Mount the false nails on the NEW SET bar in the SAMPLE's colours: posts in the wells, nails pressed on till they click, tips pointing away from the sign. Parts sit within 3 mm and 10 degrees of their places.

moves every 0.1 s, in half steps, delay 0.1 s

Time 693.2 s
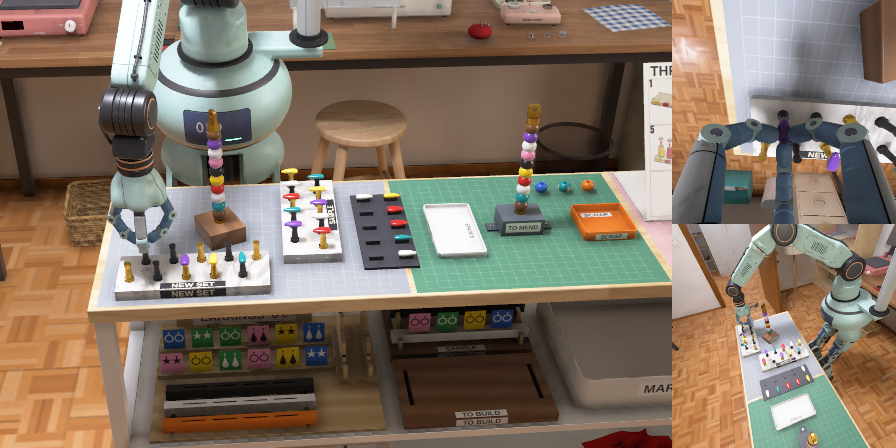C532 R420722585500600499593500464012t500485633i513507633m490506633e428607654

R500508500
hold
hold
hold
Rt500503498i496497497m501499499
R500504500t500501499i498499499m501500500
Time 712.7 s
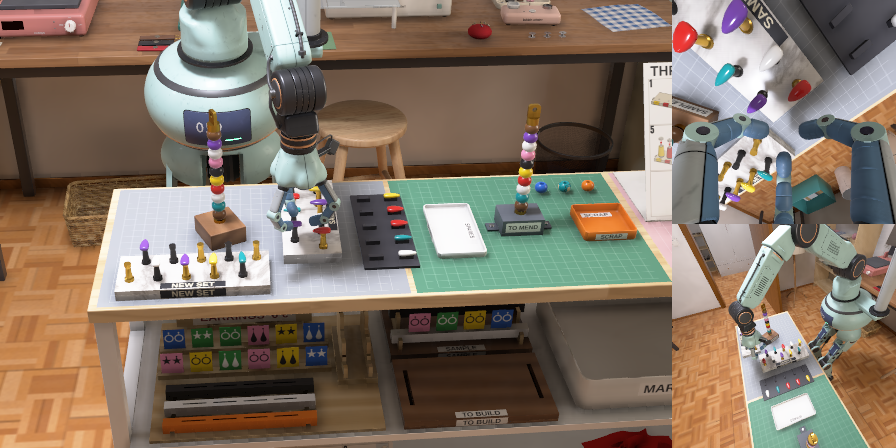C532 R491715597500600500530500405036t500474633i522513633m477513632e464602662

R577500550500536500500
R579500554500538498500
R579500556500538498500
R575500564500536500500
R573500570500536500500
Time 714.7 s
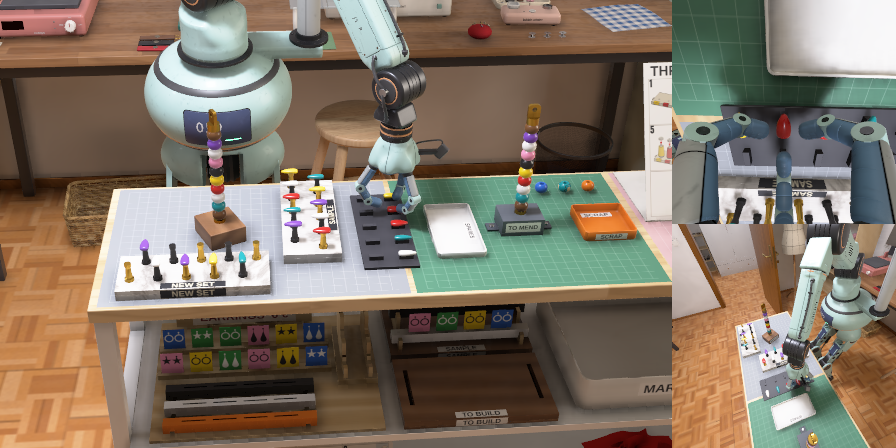C532 R529731635500600500460499408035t500475633i522513633m478513632e486604674

R500514500t500505500i496497500m504498500
R500508500502502498500t500503500i496498500m504498500
Rt500503500i496498500m504498500
R500500500500500500500t500503500i495498500m504497500
Rt500504500i496498500m504497500
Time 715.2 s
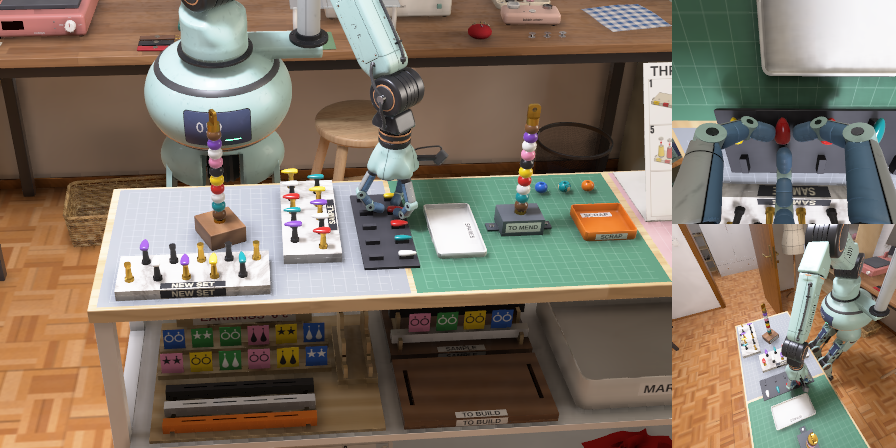C532 R529733634500600500458500409020t500482633i515509633m484509633e486606673

Rt500504500i496497500m504497500
Rt500504500i496497500m504498500
Rt500499500i500500499m504498500
R500496500t500500499i499499499m501500500
R500490500t500503498i496497497m503499498
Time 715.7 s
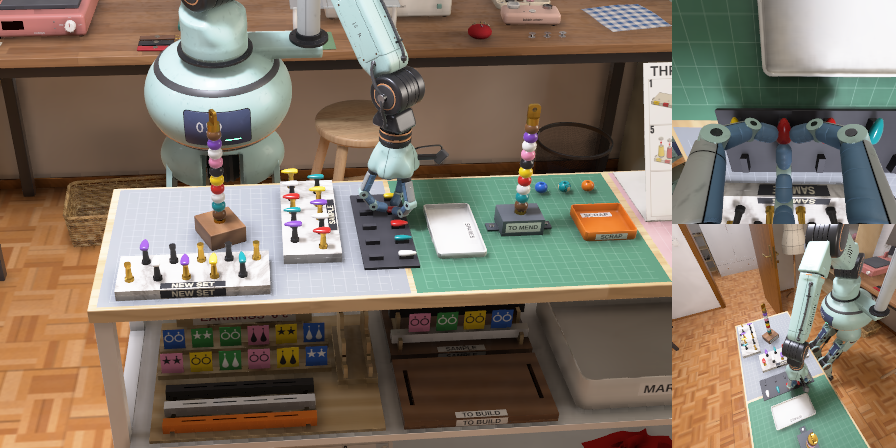C532 R529733634500600500458500409014t500483633i513508633m488507633e486605673

R500488500t500505497i494496496m504498496
R500490500i495496497m504498497
hold
hold
hold
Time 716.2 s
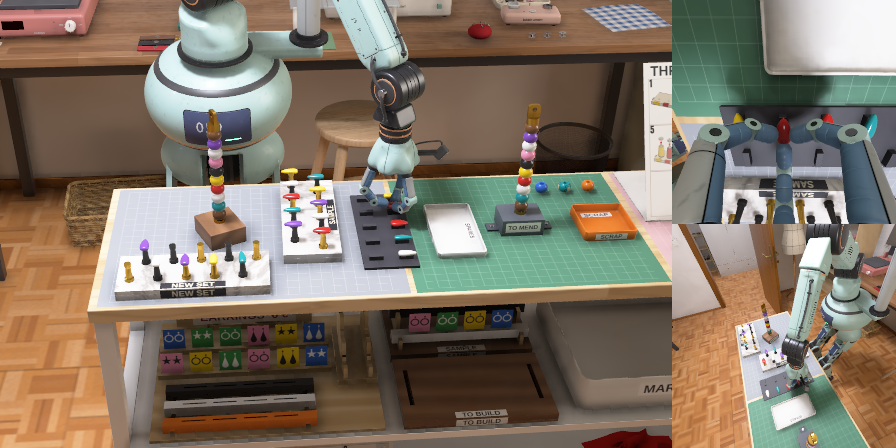C532 R529731635500600500458500409013t500484633i513508633m489507632e486604674

R500478500500498500500
R496456496500494500500i495497497m503498498
R488442486500488500500t500503498
R479438470500482500500i496497497
R467450449500478500500
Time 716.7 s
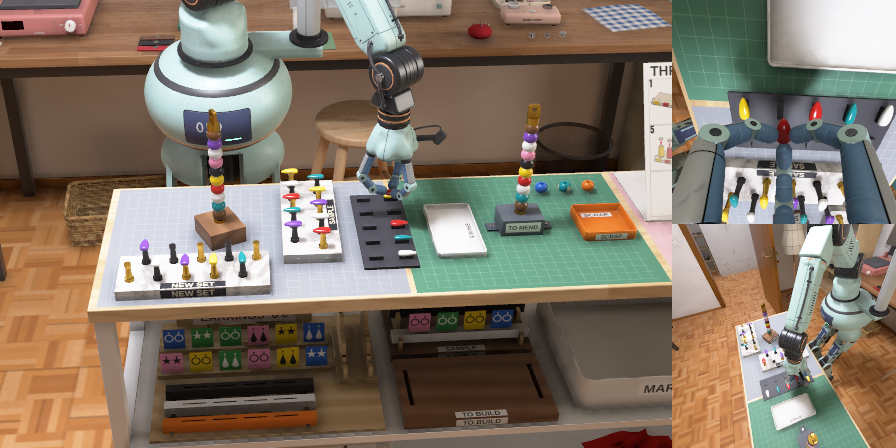C532 R527719631500600500467500406013t500484633i513508633m488507632e481598676

R453472435500476500500m502498498
R439488427500470500500
R428496422500466500500i496497498
R419500426500466500500
R415500434500464502500
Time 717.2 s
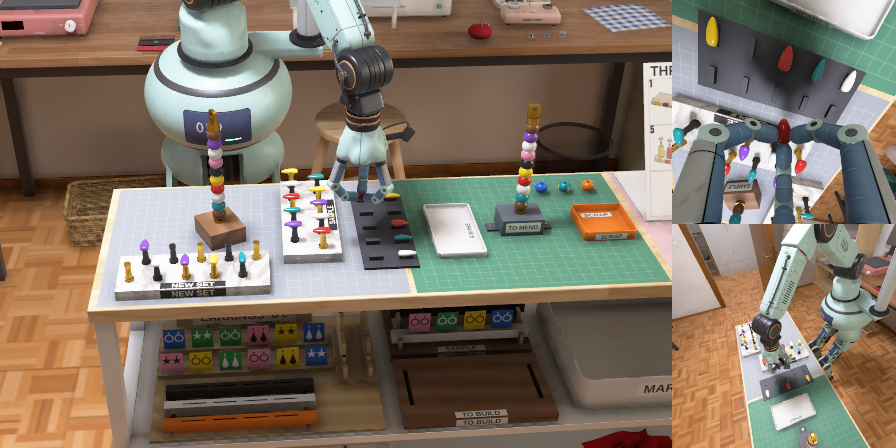C532 R509715612501600500495500400013t500484633i513508633m488507632e471599668

R413500440500462502500t500504498i495497497m504498498
R413500446500462500500
R413502450500462500500
R415502452500462500500
R413500450500462500500
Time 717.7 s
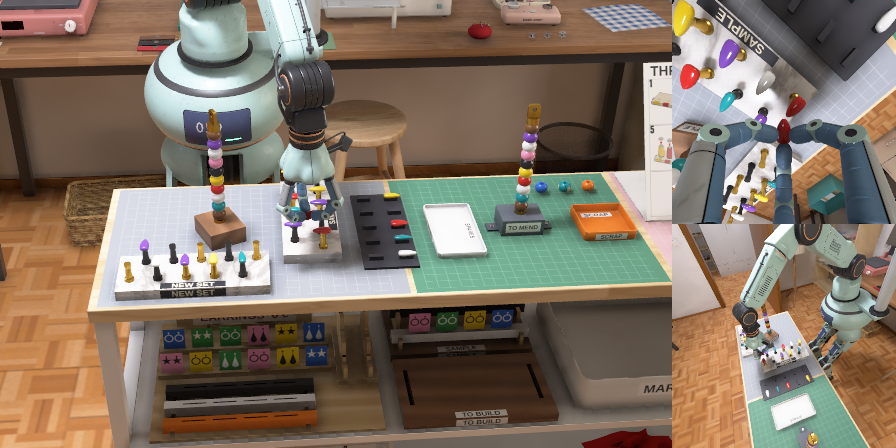C532 R485715596501600501531500405013t500484633i512508633m488507632e459601661

R413500452500462500500
R413500454498462500500
R411500454498462500500
R409500454500462502500
R405500454500462502500
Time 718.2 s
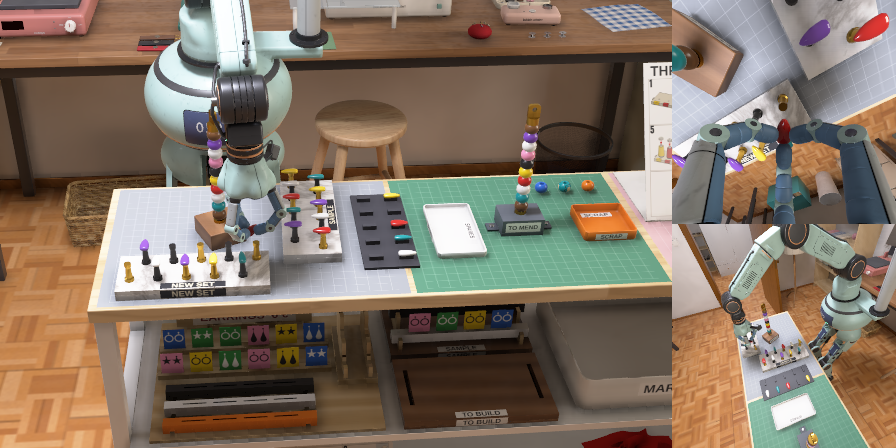C532 R460715583501600500563500422013t500484633i512508633m488507632e447606655

R403500458500462500500
R399500462500462500500
R397500470500466500500
R394502476498468500500
R402502486498472500500
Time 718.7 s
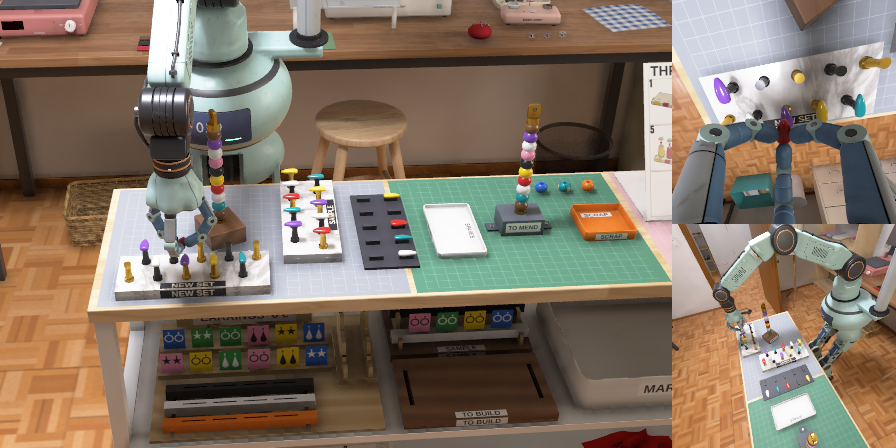C532 R432715573501600500585499448013t500484633i512508633m488507632e433613650

R412504494500478502500
R430510497500484502500t500503498i496496497m503498498
R452516497500488500500
R474522499i497497497m502498498
R492522500498498502500
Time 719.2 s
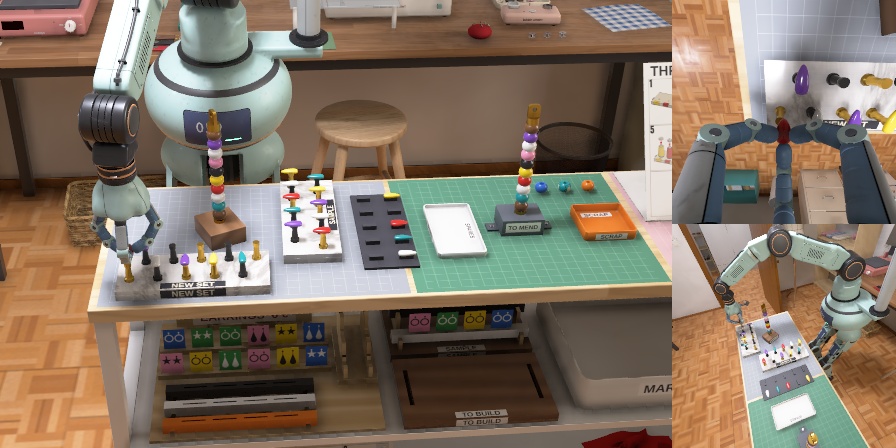C532 R415719572501600501592499460013t500484633i513508633m488507632e425618649

R500516500
R500510500500500500500
R500506500
hold
hold
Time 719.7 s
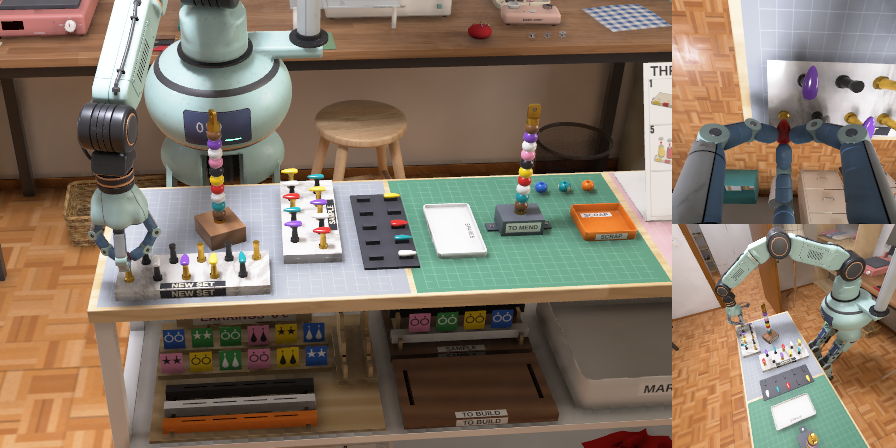C532 R415721572500600500592500461013t500484633i513508633m488507632e425619649

hold
R500504500
R500510500500498500500
R500510500
R500506500
hold
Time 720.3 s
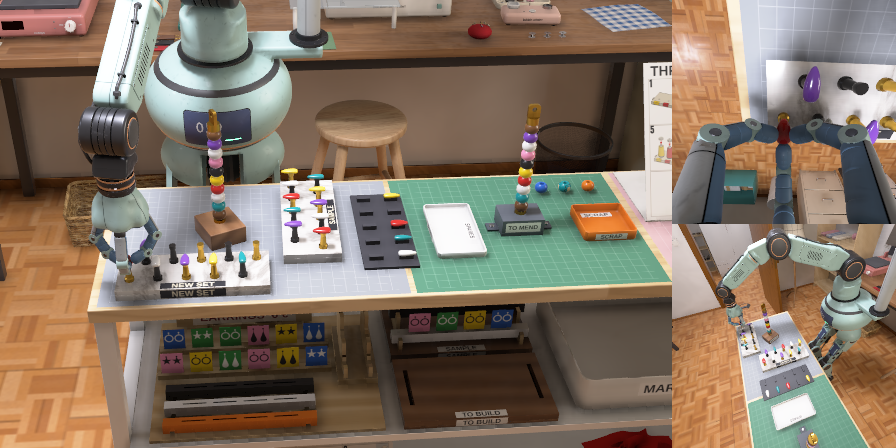C532 R415723572500600500592500461013t500484633i513508633m488506632e425620648

hold
R500504500t500501499i498498499m501499499
Rt500500501i499500500m500500501
Rt500498500i502501500m498501500
Rt500496500i504502500m496502500
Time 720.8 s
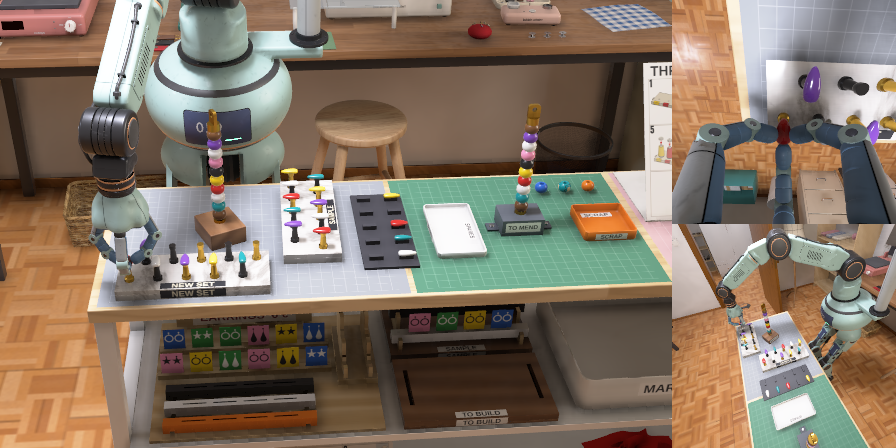C532 R415723572500600500592500461014t500484633i513508633m488506632e425620648

Rt500494500i506503500m494504500
Rt500495500
R500494500t500498500m497502501
R500488502i501500500
R498488506
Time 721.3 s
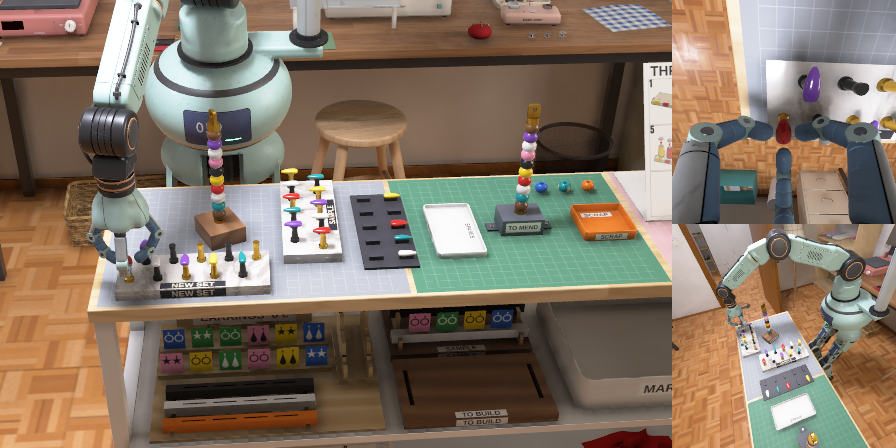C532 R415722572500600500592500461027t500478633i519511633m482510632e425619648

R498494508
R498498506
R500498502
R500498500
hold
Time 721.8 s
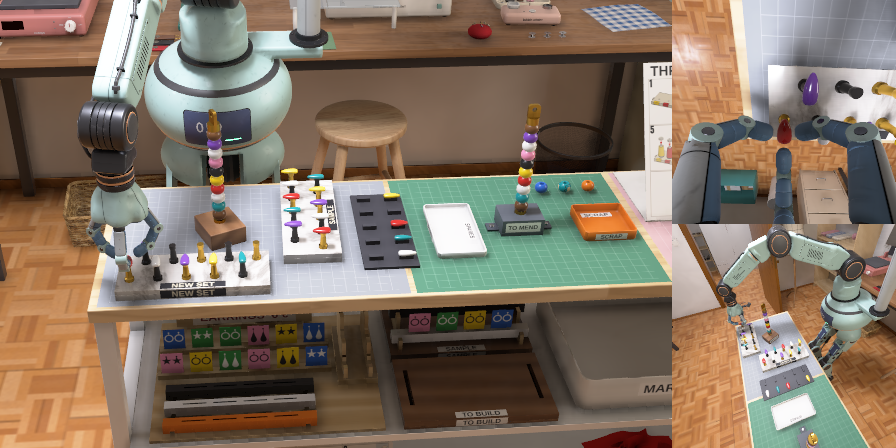C532 R415721574500600500592500461027t500478633i519511633m482510633e425617649

hold
Rt500506500i495497500m504498500
R502498498500502500500
Rm504498500
R500498500500502500500t500504500i495497500m504498500
R500500500500504500500t500504500i495497500m504498500
Rt500504500m504498500
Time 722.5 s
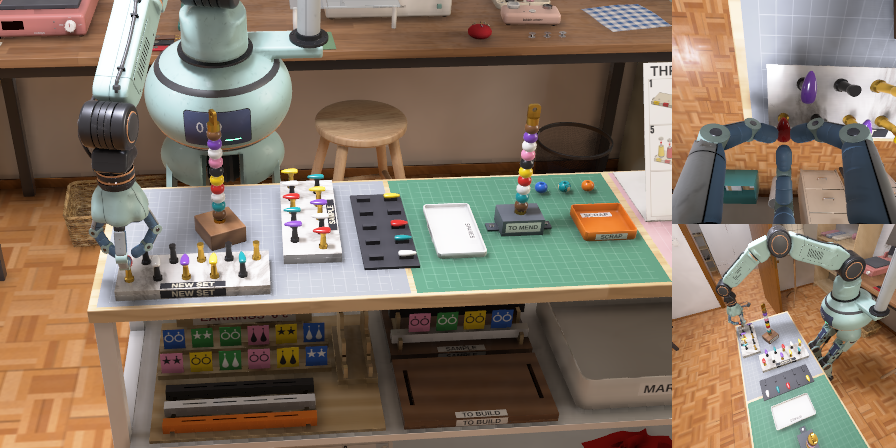C532 R415721573500600500592500460014t500485633i513507633m487508633e425617649

R500500500500502500500t500504500i495497500m504497500
Rt500505500i495497500m504497500
R500500500500502500500t500505500i495497500m505497500
Rt500505500i496498500m505498500
R500506500t500501499i498499499m501500499
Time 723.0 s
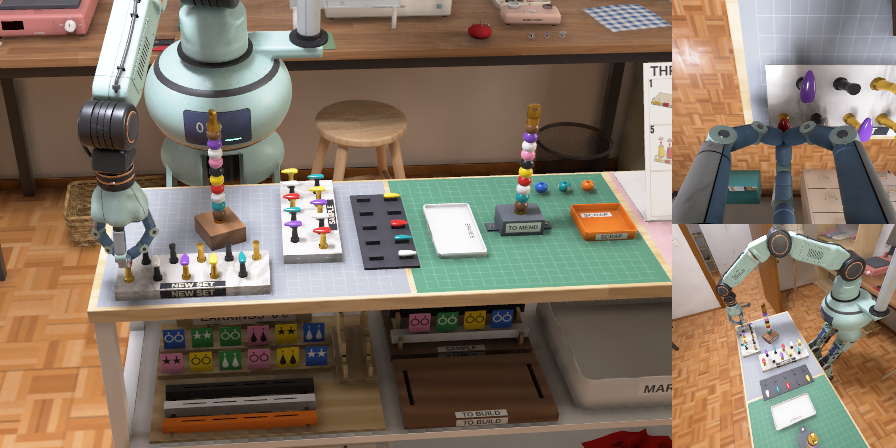C532 R415721573500600500591500458000t500492633i507504634m492504633e425617649

R500512500t500503498i495497497m504498497
R500516500t500504497i495497496
R500520500t500511492i485491488m514492489
R500526500t500519485i477486476m523487477
R500530500t500521482i473484470m526485471
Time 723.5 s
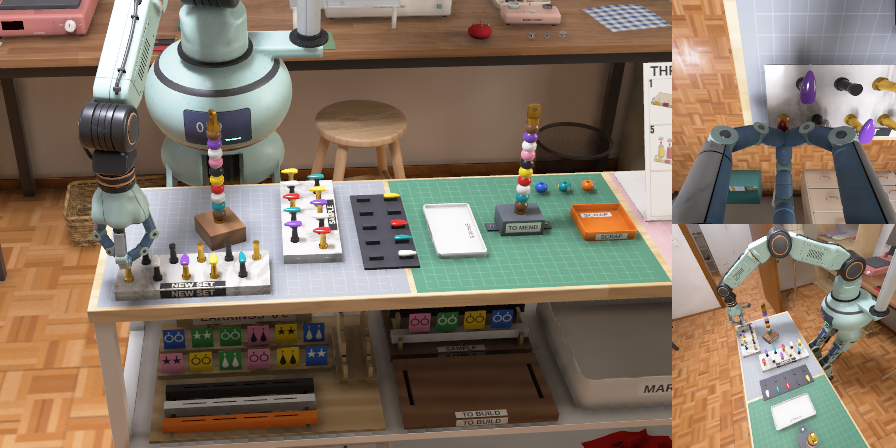C532 R415722573500600499591500458000t500494631i505503631m494503631e425618649

hold
R500524500
R500512502
R500502502
R500500500
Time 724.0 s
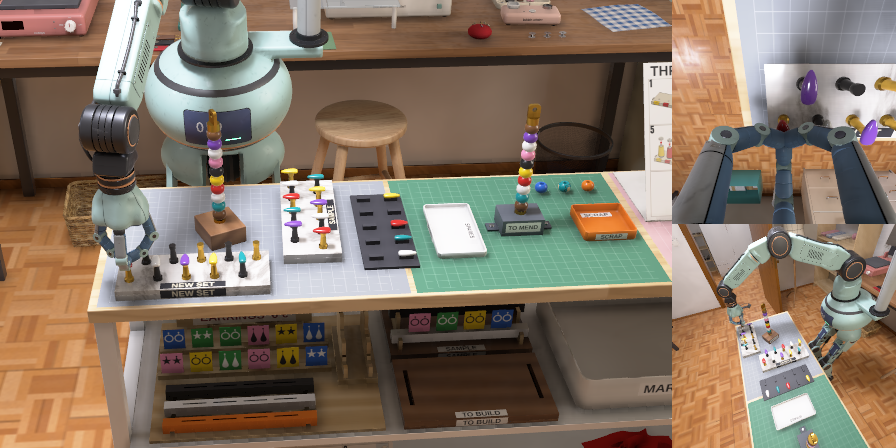C532 R415722573500600500591500458000t500494631i505503631m494503631e425618649

hold
hold
R500496500t500517485i476486474m523487475
R500488500t500504494i490494488m509495489
R502478500t500488500i509505499m491505499
